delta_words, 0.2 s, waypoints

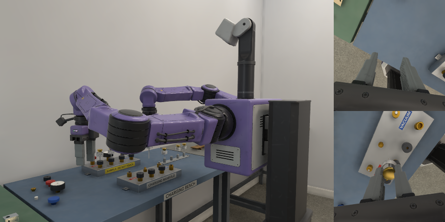R -83 209 1151, 1 100 0, 100 -1 -4, 23. L -279 223 840, 0 100 1, 32 -1 95, 45. Base. Camera 405, 0 6 100, 100 0 0

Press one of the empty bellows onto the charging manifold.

R left 19 down 4 near 63 tipaway 0 close 22 L right 0
